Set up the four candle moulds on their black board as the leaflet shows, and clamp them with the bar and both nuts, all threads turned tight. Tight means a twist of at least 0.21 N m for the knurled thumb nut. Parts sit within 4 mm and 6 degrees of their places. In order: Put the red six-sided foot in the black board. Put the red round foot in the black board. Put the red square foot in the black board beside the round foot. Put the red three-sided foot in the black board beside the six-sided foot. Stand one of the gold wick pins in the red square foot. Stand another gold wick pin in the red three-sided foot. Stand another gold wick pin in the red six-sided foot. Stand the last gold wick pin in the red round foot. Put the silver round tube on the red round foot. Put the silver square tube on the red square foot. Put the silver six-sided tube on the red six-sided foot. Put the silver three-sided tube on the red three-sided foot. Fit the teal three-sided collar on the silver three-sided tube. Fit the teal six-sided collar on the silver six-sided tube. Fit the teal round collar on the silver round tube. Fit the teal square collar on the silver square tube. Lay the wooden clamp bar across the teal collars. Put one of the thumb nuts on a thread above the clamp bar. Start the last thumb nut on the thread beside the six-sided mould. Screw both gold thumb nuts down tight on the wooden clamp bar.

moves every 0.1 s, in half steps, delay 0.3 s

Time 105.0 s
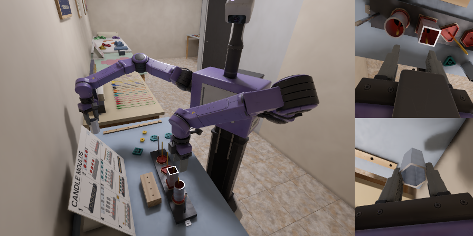C532 R388643461500600500445500417043e452569513 L514641377500600500456500590051e585547353

R587422407500504500500 L619496416500476498500e637508480
R587422407 L619496416500476498500e638514487
R585424408 L617496418500476498500e637522494
R585428409500502500500 L612498421500476500500e632530501
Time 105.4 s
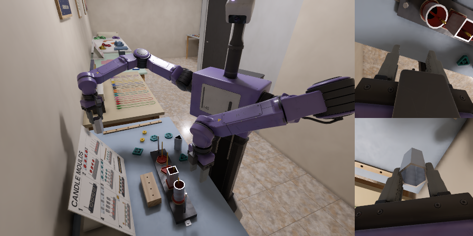C532 R400632449500600500444500417043e453564512 L530640366500600500446500584051e600547349

R583442410500504500500 L596498434500480500500e611530507
R583460410 L572500450500486498500e585528507
R587482405498504498500 L545500470500492498500e550518505
R590502401
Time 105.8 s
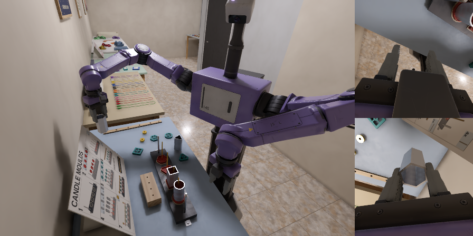C532 R413620434500600500442500418043e455557507 L547639353499600500436499577051e622550347

R593512396498504498500
R599520393
R600520391500504500500
R600522391500504500500
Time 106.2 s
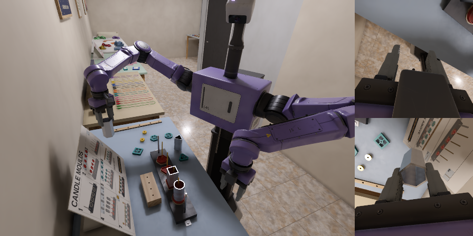C532 R426617419500600500441500420043e456552499 L554639348499600500432499574051e633553348

R601520393
R595520398498504500500
R580518413
R561514432
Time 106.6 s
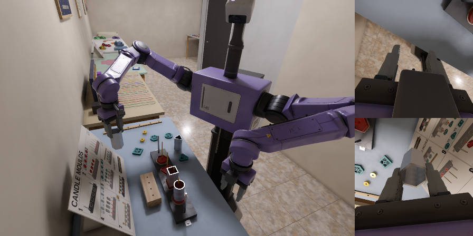C532 R442620402500600501439500421043e456550485 L555639348500600500432500574051e633553348

R537508459
hold
R507500493
hold
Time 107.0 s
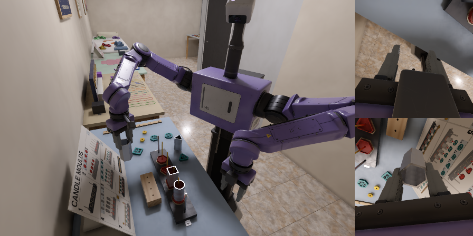C532 R454623389499600500438500422043e459550472 L555639348500600500432500574051e633553348

hold
hold
R500500500 B499500500
B492500500
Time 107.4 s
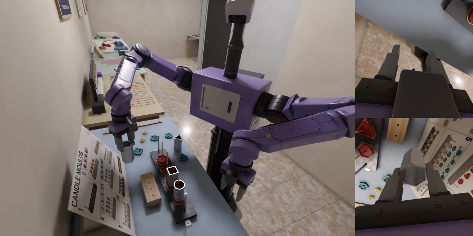C532 R455623387500600500438500422043e459551469 L555639348500600500432500574051e633553348

B480500500
B465500500
B453500501
B444500501
B440500501
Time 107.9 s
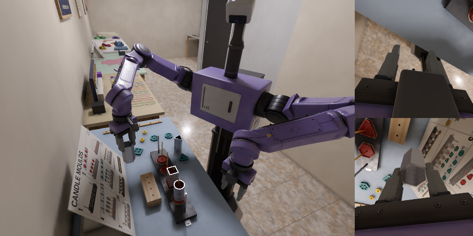C532 R457624389500600500438500422043e462551472 L556640349500600501432500574051e635553350

B440500501
B444500501
B451500500
B462500500
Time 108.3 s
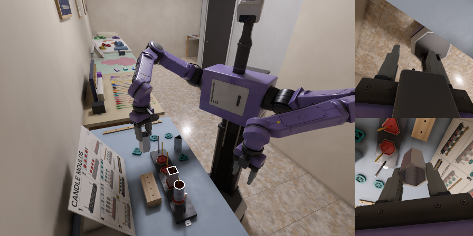C532 R473623407499600500438499422043e477551489 L572639367500600500432500574051e650553367

B476500500
hold
R493504493502500498500
hold
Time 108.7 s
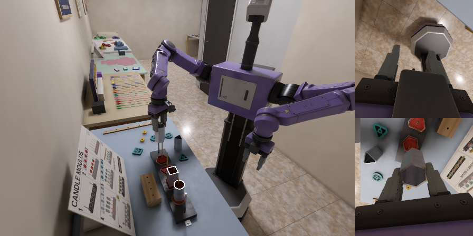C532 R487623423499600499438499422043e491551504 L587639383500600500432500574051e664553383

R498502498
hold
hold
hold
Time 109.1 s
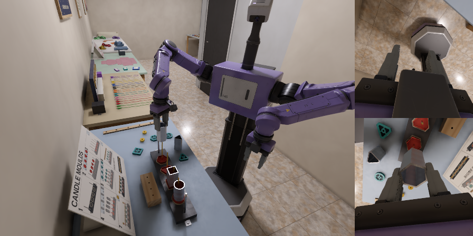C532 R488624423500600500438500422043e492551506 L587640384500600500432500573051e666553385

hold
hold
hold
hold
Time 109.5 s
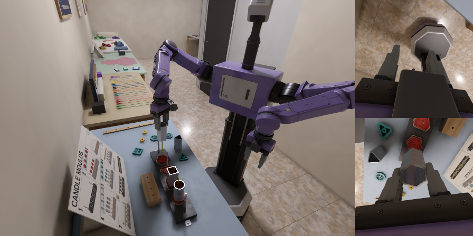C532 R488623424500600500438500422043e492551506 L588639385500600500432500574051e666553385

R503516504
R503540506
R503578504
R500608500
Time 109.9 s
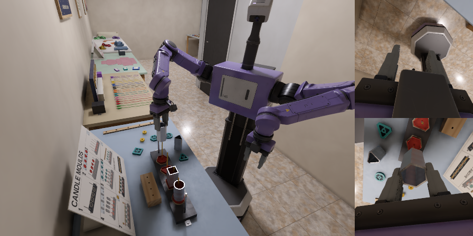C532 R488623424500600500438500422043e492551506 L588639385500600500432500574051e666553385

R502630498
R501634496
R502616498
R502588498
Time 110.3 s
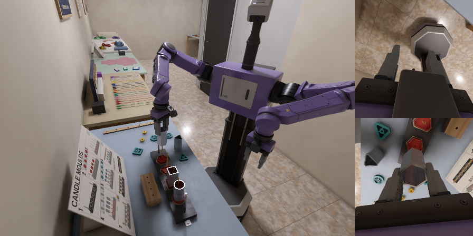C532 R488633424500600500438500422043e490555505 L588639385500600500432500574051e666553385

R500554500
hold
hold
hold
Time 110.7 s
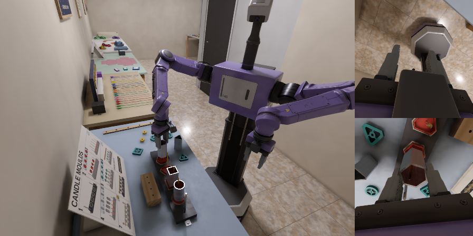C532 R488652424500600500438500422043e488563501 L588639384500600500432500574051e666553385

hold
hold
R500500500
R498504498
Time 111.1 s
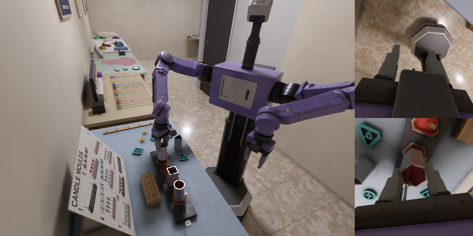C532 R488655424500600500438500422043e487565500 L588639385500600500432500574051e666553385

R496508499
R496512499
R498514500
R500514500
R500514502500502502500
R500510500
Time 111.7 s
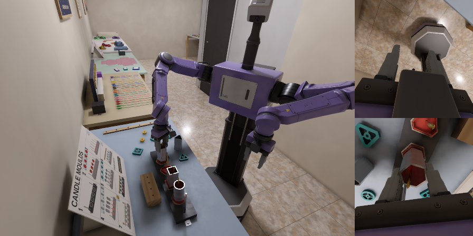C532 R488657423500600500438500422043e487566500 L588639385500600500432500574051e666553385

hold
R500502500500500500500
hold
hold
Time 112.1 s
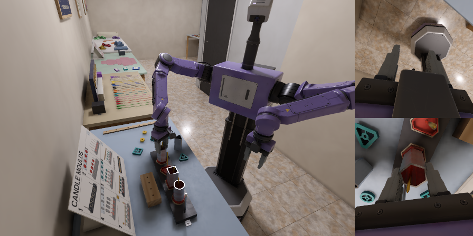C532 R488659423500600500437500422043e487567499 L588639385500600500432500574051e666553385

hold
R500500500500500500510
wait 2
R500496500
R500478500
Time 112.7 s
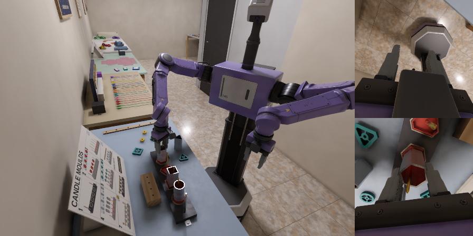C532 R488659423500600500437500422053e487567499 L588639385500600500432500574051e666553385

R502456502
R508430511500496500500
R516414523500492500503
R525422538500486500500
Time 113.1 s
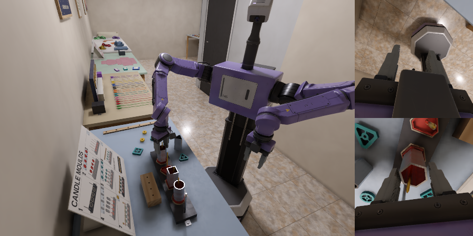C532 R488658423500600500437500422053e487566499 L588639385500600500432500574051e666553385

R535442551500482500500
R544472561502478500500
R549496568502474500504
R555522580502470500500
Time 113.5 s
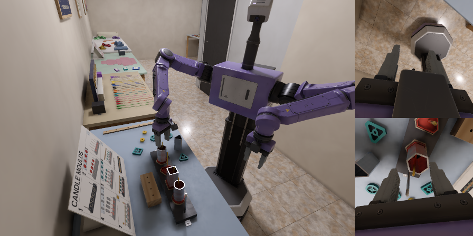C532 R490647426500600500440499420056e488560504 L588639384500600500432500574051e666553385

R563544590500468498500e490498557
R569560599500464498500e490504555
R569564599500464498503e490508548
R560556585502470500500e489512539
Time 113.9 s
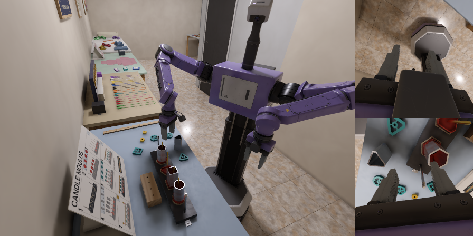C532 R497644436499600500451500413060e487557513 L588639385500600500432500574051e666553385

R546544565502476500500e492510526
R529526539
hold
hold
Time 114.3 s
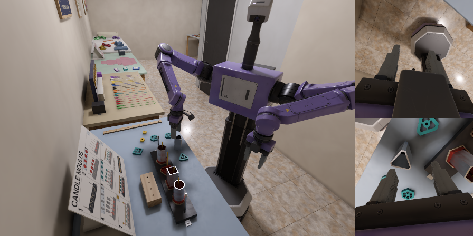C532 R507654451500600500468500405063e485558521 L588639385500600500432500574051e666553385

hold
hold
R498522500
R498540500498500498500
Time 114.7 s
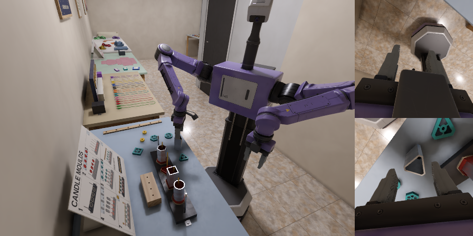C532 R511657456500600500474500403063e485559523 L588639385500600500432500574051e666553385

R498552500
R498550500
R500534500500500500500
hold
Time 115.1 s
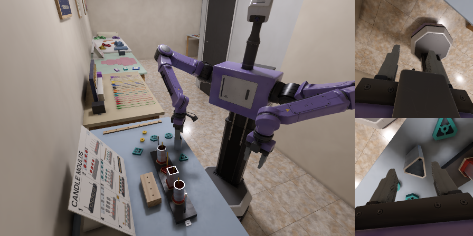C532 R510660456500600500474500403063e484560522 L588639385500600500432500574051e666553385

hold
hold
hold
R500500500500500500473
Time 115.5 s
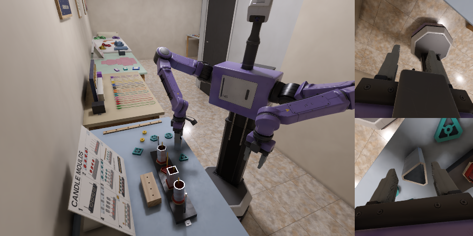C532 R510666456500600500474500403063e483562519 L588639385500600500432500574051e666553385

hold
hold
hold
hold
R500500500500500500493
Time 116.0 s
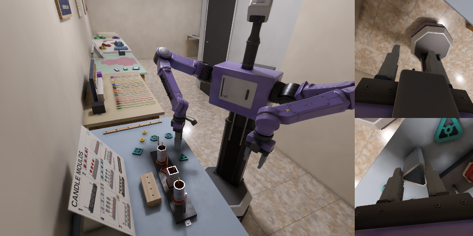C532 R510666456500600500474500403041e483563519 L588639385500600500432500574051e666553385

R500500500500500500504
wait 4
R500480500
R499458496
R494428481500504500500
R489410461500510500500
R482398436500516500500
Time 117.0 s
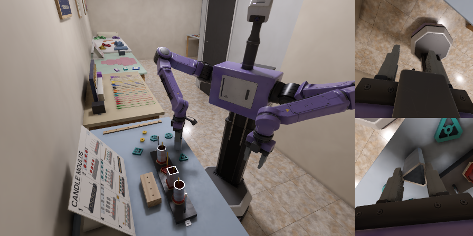C532 R510665456500600500474500403041e483562519 L588639385500600500432500574051e666553385

R479396416500520500500
R474396403500524500500
R473396397500524500500
R473398393498524500500
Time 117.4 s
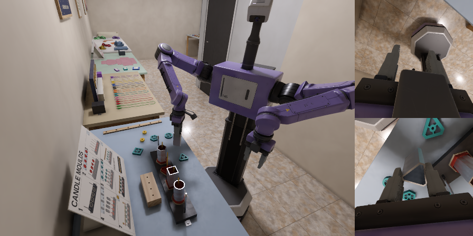C532 R508651449500600500469500405041e485558521 L588639385500600500432500574051e666553385

R472400391498526500500
R471416385498528500500
R470434377500530500500
R471458381500528500500
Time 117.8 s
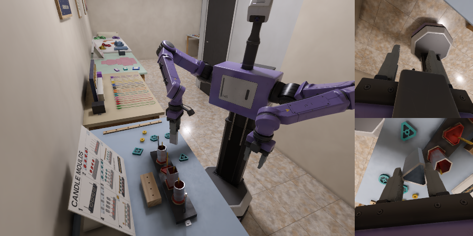C532 R504635434500600500457500410041e489552513 L588639385500600500432500574051e666553385

R472476391498526500500
R480506420498518500500
R487534450498512500500
R491572473
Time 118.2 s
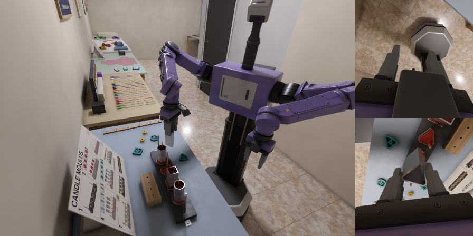C532 R499625415500600501443501418041e495551499 L588639385500600500432500574051e666553385

R493604485
R494628491
R497634494
R497616496
